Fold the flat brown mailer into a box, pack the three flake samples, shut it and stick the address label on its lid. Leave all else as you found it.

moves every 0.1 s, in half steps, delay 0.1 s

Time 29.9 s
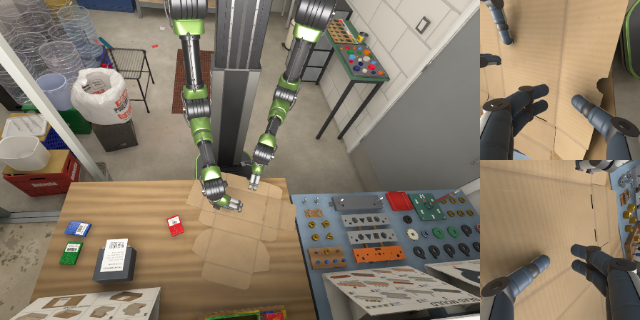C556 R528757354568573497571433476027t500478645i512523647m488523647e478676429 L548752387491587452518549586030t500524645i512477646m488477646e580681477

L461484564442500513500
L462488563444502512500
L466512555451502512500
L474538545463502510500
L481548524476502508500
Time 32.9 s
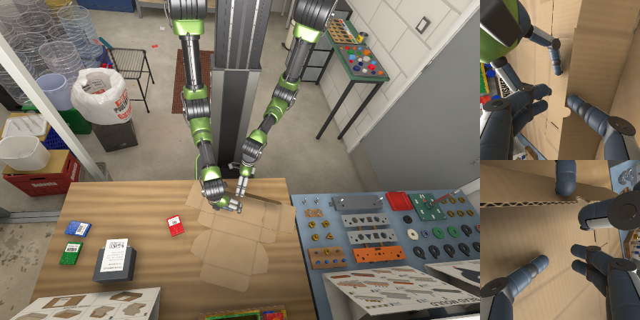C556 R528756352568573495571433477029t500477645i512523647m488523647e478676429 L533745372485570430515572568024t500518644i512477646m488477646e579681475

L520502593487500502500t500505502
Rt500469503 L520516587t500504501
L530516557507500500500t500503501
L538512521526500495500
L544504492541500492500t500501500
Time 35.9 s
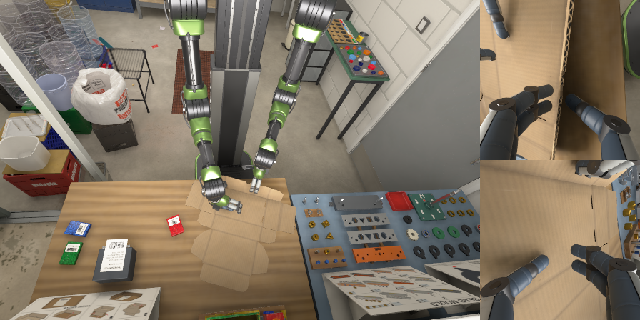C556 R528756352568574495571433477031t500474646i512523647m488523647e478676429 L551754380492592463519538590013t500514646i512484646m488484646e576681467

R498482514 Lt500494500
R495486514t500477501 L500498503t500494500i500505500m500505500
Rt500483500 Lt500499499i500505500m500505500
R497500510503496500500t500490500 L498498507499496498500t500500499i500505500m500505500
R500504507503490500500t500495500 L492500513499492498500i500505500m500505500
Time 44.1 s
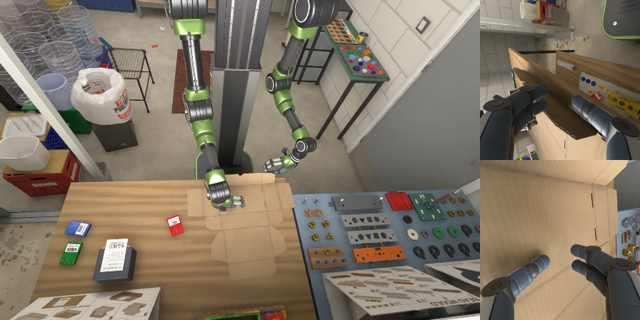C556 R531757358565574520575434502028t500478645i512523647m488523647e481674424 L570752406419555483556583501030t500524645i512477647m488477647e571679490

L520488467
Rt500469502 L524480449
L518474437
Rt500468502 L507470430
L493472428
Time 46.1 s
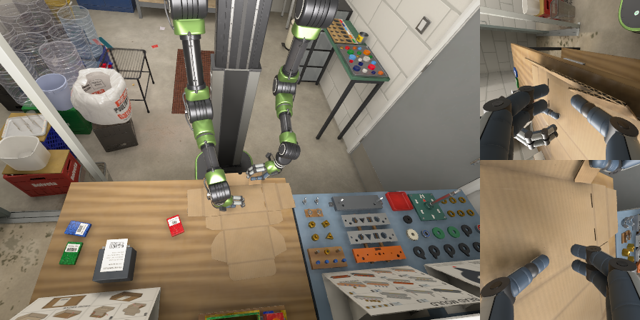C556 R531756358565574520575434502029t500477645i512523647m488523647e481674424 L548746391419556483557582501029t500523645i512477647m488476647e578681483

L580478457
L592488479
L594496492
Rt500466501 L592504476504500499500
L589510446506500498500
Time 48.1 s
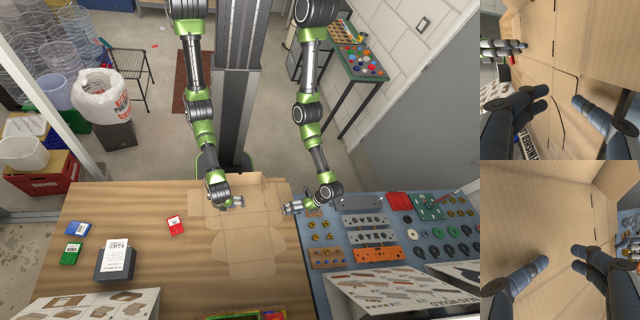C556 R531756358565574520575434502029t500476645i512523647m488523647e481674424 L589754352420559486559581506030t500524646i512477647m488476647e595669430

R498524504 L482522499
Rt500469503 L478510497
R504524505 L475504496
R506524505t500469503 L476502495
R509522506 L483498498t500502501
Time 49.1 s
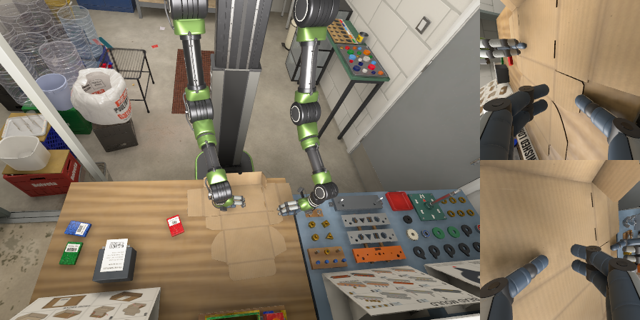C556 R531756358564575519576435502030t500476644i512523647m488523647e482674424 L584754351421560486560580506037t500531647i512477647m488476647e592671432

L488480497t500490498
L485476496t500489498
R505524506t500473504 L480472497t500488498
R502524506 L474468495t500488498
R499522506t500474504 L464466495t500490498
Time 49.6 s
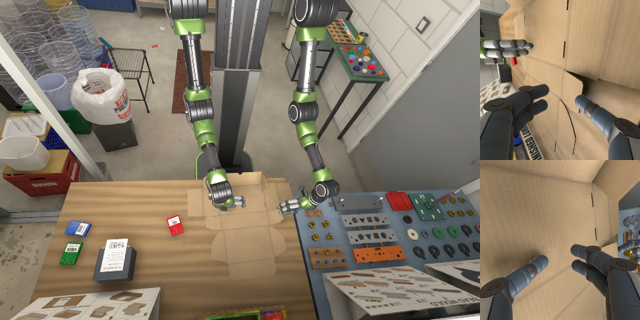C556 R531756358563575519576435502029t500476645i512523647m488523647e482674424 L584749351421560486560580506032t500526645i512477647m488476647e591672435

R498522504 L451468492t500494499
R496522505 L441470492
R496520505 L430476490t500503502
L422484489t500506503
L416498488500500497500t500508503
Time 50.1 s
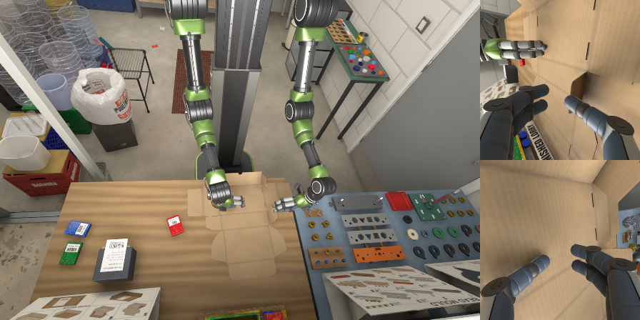C556 R531757358564574520575434502027t500478645i512523647m488523647e481674424 L573742350421559486559580506020t500514643i512477647m488476647e587674437

L412512486502500489500t500511504
L416528488504498482500t500512504
Rt500471503 L423544488504498475500t500514504
L437552490504498475500t500511502
Rt500470503 L451556492502500473500
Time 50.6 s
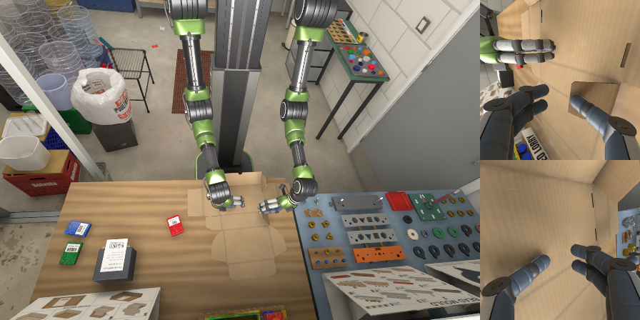C556 R531757358565574520575434502027t500478645i512523647m488523647e481674424 L557746347427567487567574508031t500525647i512477647m488476647e580673436

L466554495503500478500t500504500
L478550497502500483500t500501499
Rt500469503 L486538498t500499499
L491528502t500501500
L498504504
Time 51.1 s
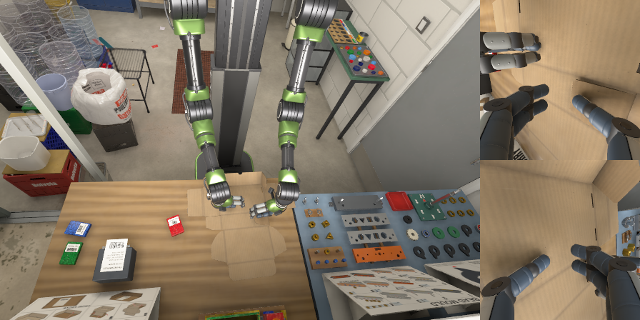C556 R531757358565574520575434502028t500478645i512523647m488523647e481674424 L552755346437577488576564509029t500523644i512477647m488476647e577671432

Rt500469502 L511470504500500507500
L533446508498500514500t500507503
Rt500468502 L563434510497500520500
L585446514497500522500
L599470516498502524500t500499500
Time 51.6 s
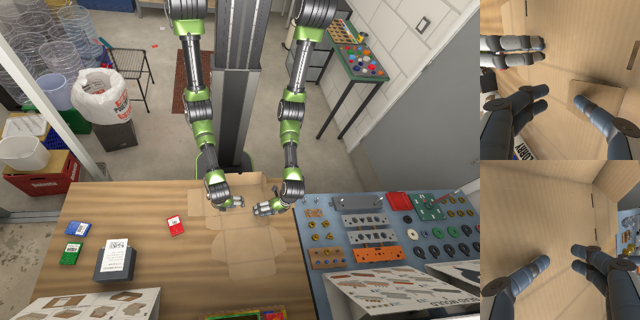C556 R531757358565574520575434502027t500478645i512523647m488523647e481674424 L558747347432572487572569509034t500528646i512477647m488476647e581674437

Rt500467502 L606488525497502522500t500497499
L612500546496502518500t500496499
L615504566495500514500
L614508579496500511500
Rt500467502 L610514587496500508500
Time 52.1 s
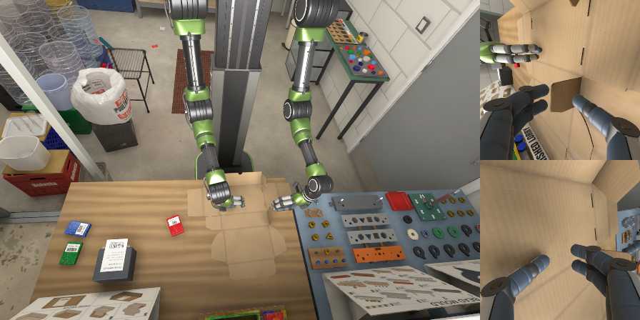C556 R531757358565574520575434502028t500478645i512523647m488523647e481674424 L581745356423562486561579506031t500525646i512477647m488476647e589676443

L604524592
R498520504 L595534596
Rt500467502 L589544598
L569540586500500500500
L542526553
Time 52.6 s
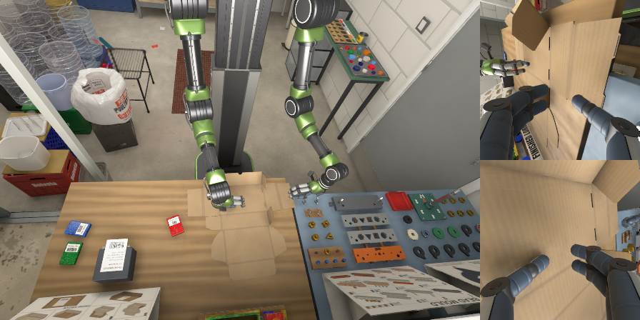C556 R531756358565574520575434502028t500477645i512523647m488523647e481674424 L601751375421559485559581505030t500524646i512477647m488476647e592678453

hold
hold
hold
hold
L499516498501502504500
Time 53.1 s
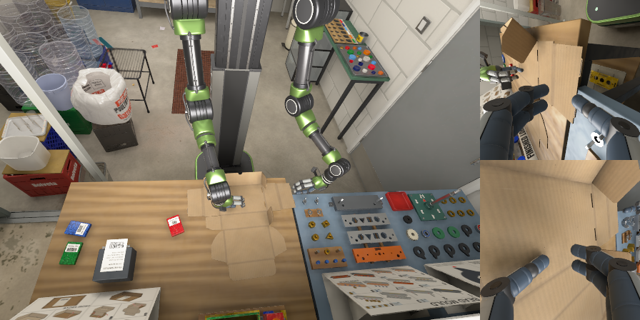C556 R531756358565574520575434502028t500477645i512523647m488523647e481674424 L605753380421559485559581505030t500524646i512477647m488476647e592678454

R498522504 L496530498500502507500
L490530497
R498524504 L482518496
R501524504 L478506494498500501500
R505524506t500466502 L474504495
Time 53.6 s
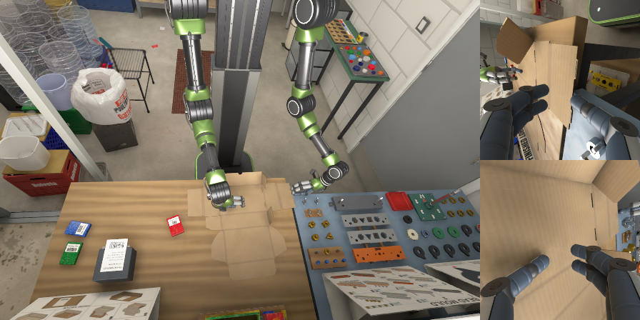C556 R531757358564574520575434502028t500477645i512523647m488523647e481674423 L603757380419556485556583504028t500522645i512477647m488476647e593678452

R508522507 L476500495
R510524507 L482494496t500503501
L479486496
Rt500468502 L476478495
R508526507t500469502 L479476496
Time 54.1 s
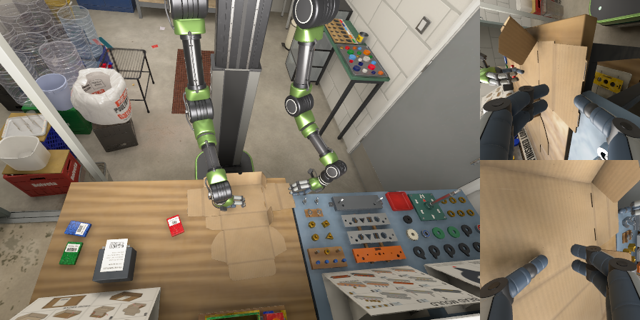C556 R531756358564575519576435502030t500475645i512523647m488523647e481674424 L601755379419557485557582504037t500531647i512477647m488476647e591678454

L482474496t500493499
Rt500470502 L482472496t500490499
Rt500471502 L481470494t500488498
R504526505t500472503 L475470494t500487498
R501526504 L468472494t500486498
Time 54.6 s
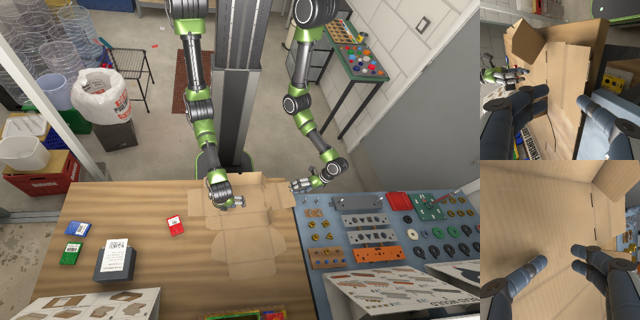C556 R532756358563575519576435502031t500475645i512523647m488523647e482674424 L600748379420558485558582504034t500528646i512477647m488476647e589679456

R499524506t500473503 L460476493t500489498
R496524505t500473503 L455480494t500493499
R495522504t500473503 L464488495
R494522505t500473504 Lt500503502
Rt500473504 Lt500507503
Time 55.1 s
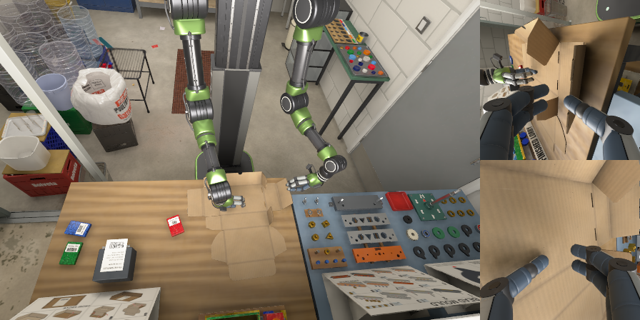C556 R531757358564574520575434502028t500477645i512523647m488523647e481674424 L594744378419557485557582504019t500513642i512477647m488476647e587680458

Lt500509504
L492504499t500511504
Lt500513504
Lt500515504
Rt500471503 L492506499t500516504
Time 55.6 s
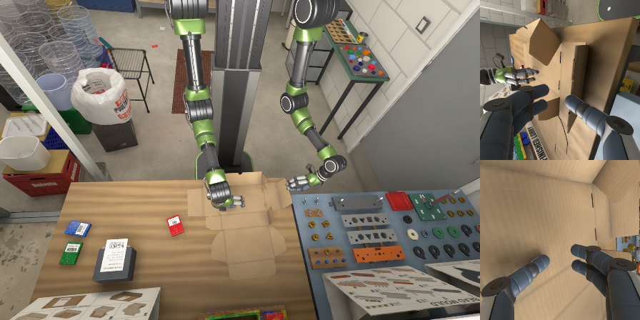C556 R531757358564574520575434502028t500478645i512523647m488523647e481674424 L594743378419556485556583504022t500516643i512477647m488476647e587680458

Lt500517504
Lt500517504
Rt500470503 Lt500517504
Lt500517504
Lt500517504
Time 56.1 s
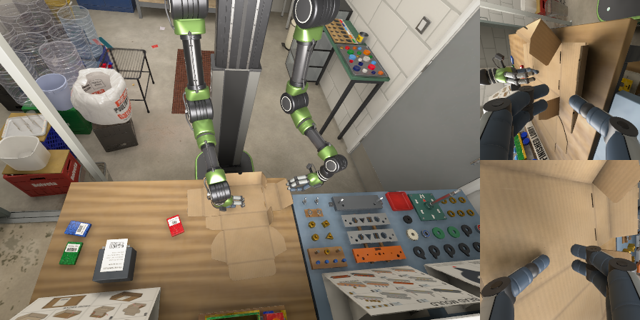C556 R531756358564574519575434502028t500477645i512523647m488523647e481674424 L595743378419557485557582504028t500522645i512477647m488476647e587680458

R498520504
Rt500470502 Lt500516503
Rt500469502
hold
hold
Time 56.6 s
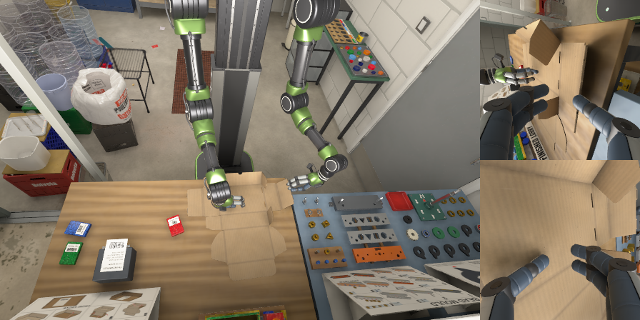C556 R531756358564574519575434503029t500477645i512523647m488523647e481674424 L595743378419557485557582504033t500527645i512477647m488476647e587680458

hold
Rt500469502 Lt500510503
hold
L490514497t500509503
L513520500t500508503
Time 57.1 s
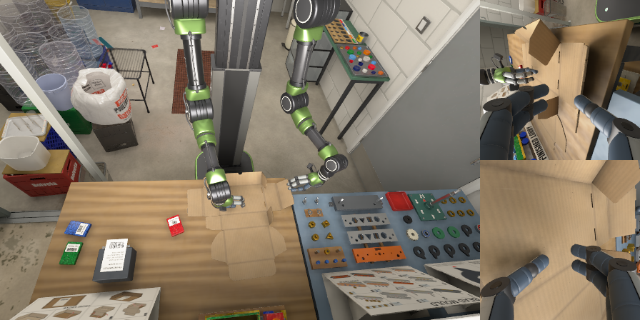C556 R531756358564574519575434503029t500477645i512523647m488523647e481674424 L596743378420558485558582504034t500528646i512477647m488476647e587680458

L535530504t500507503
L549538506t500505502
Rt500468502 L552544506t500499501
L544552505t500492498
L522556503t500491497
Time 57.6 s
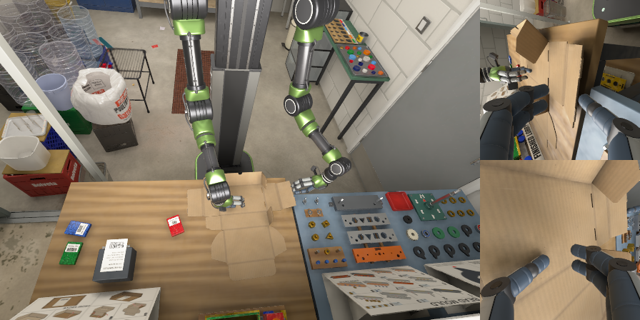C556 R531756358565574520575434502028t500477645i512523647m488523647e481674424 L604750379418556485556583504038t500532648i512477647m488476647e592678454

L500544500t500492497
L479528496
Rt500467502 L462514493
L450506493500500497500
L444500492501500494500
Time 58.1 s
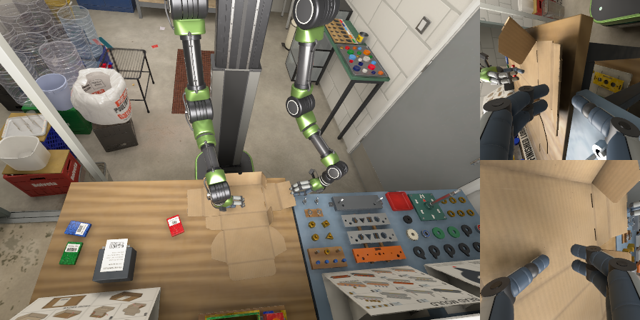C556 R531756358565574520575434502028t500477645i512523647m488523647e481674424 L601756379418556485556583504030t500524645i512477647m488476647e592678453

L447488492502500493500
L458466494
L471454494
L485462496
Rt500466502 L493480498500500500500
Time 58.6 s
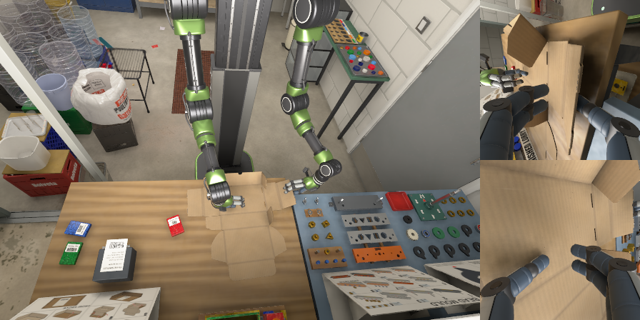C556 R531756358565574520575434502028t500477645i512523647m488523647e481674424 L593751378420559486559581505031t500525646i512477647m488476647e587679457

hold
Lt500499500
hold
L497498500
L486470498497500500500
L469436496493500498500
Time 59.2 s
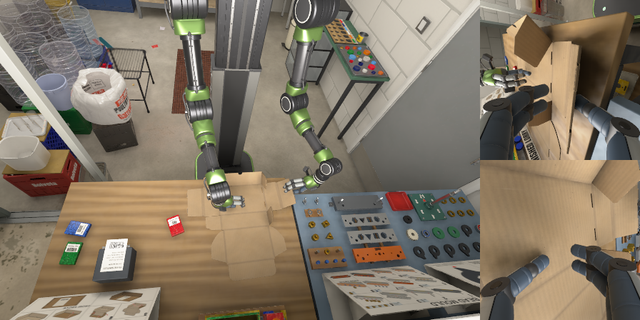C556 R531756358565574520575434502028t500477645i512523647m488523647e481674424 L592749378420559485559581504031t500525646i512477647m488476647e587680458

L445416494490500497500
L424414492489500498500t500498500
L404424489490500500500
L392436486490500500500t500498499
L388454484491500502500t500498499
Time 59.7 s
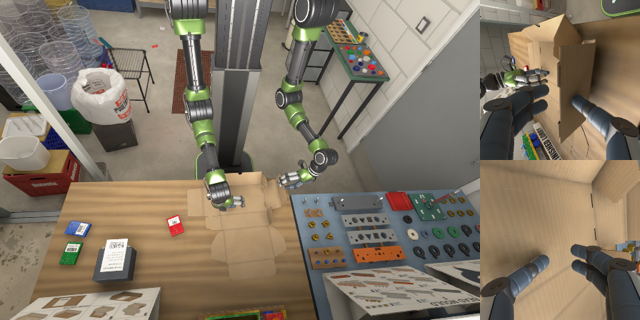C556 R531756358565574520575434502028t500477645i512523647m488523647e481674424 L578733376422559481560580499030t500524646i512477647m488476647e581681467

L392472486493500500500
L405488486494500502500
L419502488496500501500
L431512492492498493500
L442518493489498486500
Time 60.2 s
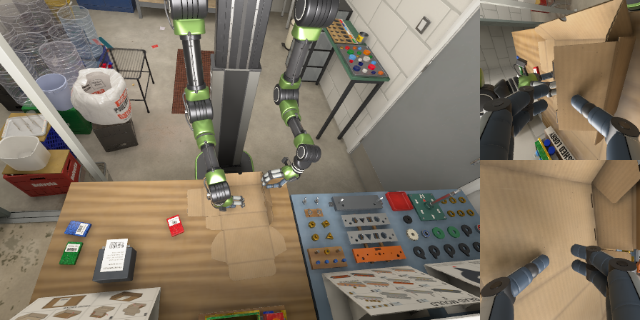C556 R531756358565574520575434502028t500477645i512523647m488523647e481674424 L559730374422559478561579495029t500523645i512477647m488476647e579681472

L476496501482494476500
L516462508476492468500
L544434512472490463500t500501501
L552424513474488462500
L546440511480488467500t500501501
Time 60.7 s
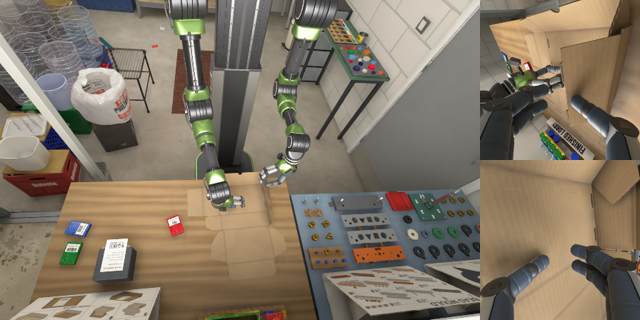C556 R531756358565574520575434502028t500477645i512523647m488523647e481674424 L560724375436569466575565488029t500523645i512477647m488476647e578681480

L535464506487490472500
L521484502493492480500
L512496499
hold
hold
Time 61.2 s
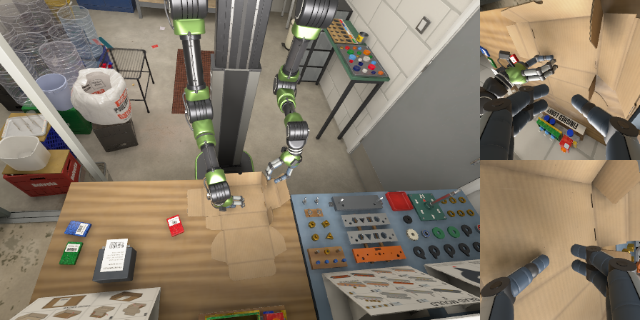C556 R531756358565574520575434502028t500477645i512523647m488523647e481674424 L566718376450575457585551489030t500524646i512477647m488476647e578680487

hold
L499500498
hold
R498514504 L486506495505500496500
R498502504 L454524489510496490500
R496488505 L424540482517492482500
R495476506 L403554478522490479500
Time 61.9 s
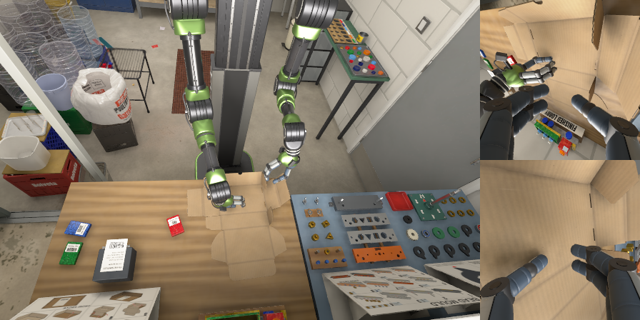C556 R531755358565574520575434502035t500471647i512523647m488523647e481674424 L561721375454579459588547493030t500524646i512477647m488476647e579681483

R480466510496500498500t500473500 L403564478524492479500
R448452524488500494500t500481499 L416578475527494482500
R416438535477500490500t500491499 L432590476529496488500
R396428545470500490500t500512500 L448598477530496493500
R390426553469500488500t500525499 L461604482526498495500
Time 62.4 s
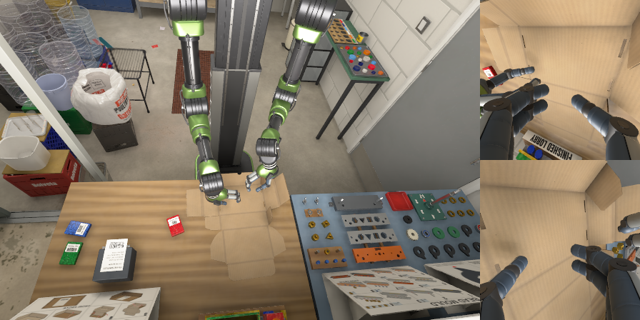C556 R520745362568573512572431509056t500450647i512523647m488523647e474679440 L545738369465590474593537505030t500524646i512477647m488476647e576681465

R389434558470500487500t500525498 L476610488520498497500
R392448569478500487500t500517498 L487604492
R396470581489500486500 L496580498507500500500
R401490594499498486500t500504500 L500554500
R405504604504498485500t500502500 L501538502
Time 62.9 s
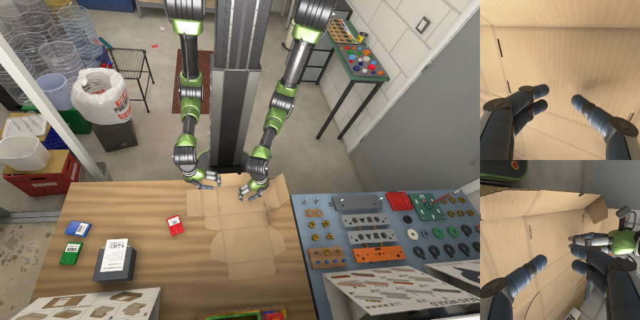C556 R498736376574567503565427518030t500475646i512523647m488523647e469681464 L542757367466593483593535509030t500524646i512477647m488476647e572679455

R422522603506498485500 L501528502
R457550592506498485500
R498580574506498485500 Lt500506502
R532602556505498486500
R545598536503498488500 Lt500509503
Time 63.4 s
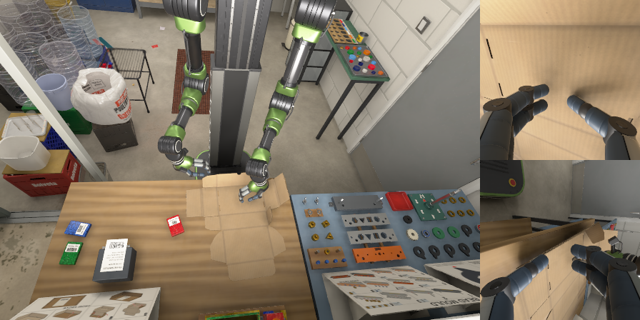C556 R491746393581558506557419516030t500476646i512523647m488523647e473680474 L543759367468593483594534509024t500518643i512477647m488476647e572679454

R534568522 L495516504500500503500t500511504
Lt500512504
R505512504 Lt500513504
Lt500514505
Rm500496500 Lt500514505
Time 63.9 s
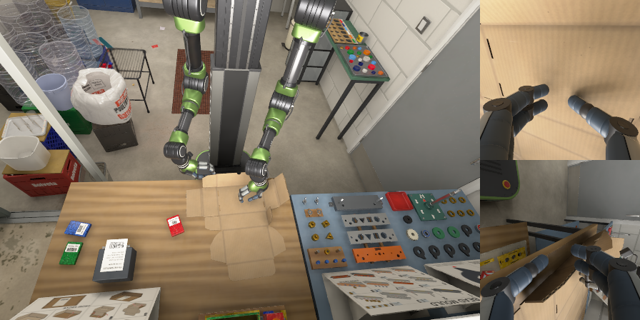C556 R495755397583555507553417516031t500476646i512523647m488526647e472680475 L542758367468593482594534509026t500520643i512477647m488476647e572679454

R504502495m500495500 Lt500515505
R494496479m500494499 Lt500516505
R486486461502500503500m500494499
R485474444 Lt500517505
R495464436m500496499 Lt500518504
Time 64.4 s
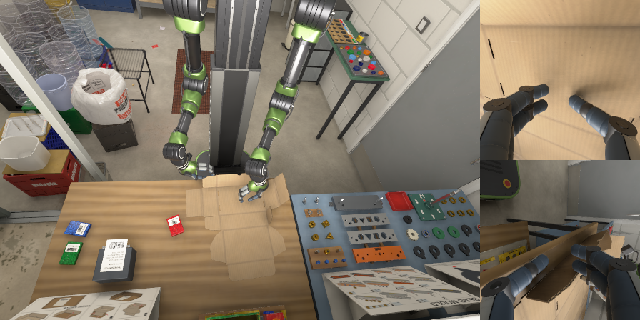C556 R494754393583555507554417516029t500476646i512523647m488522647e472680473 L542758367468593482594534509026t500520644i512477647m488476647e572679454

R509458438 Lt500519504
R522456439m500499500 Lt500520504
R538458447m500501500 Lt500520504
R553464458m500503501 L500522503t500521504
R564470472 Lt500521504
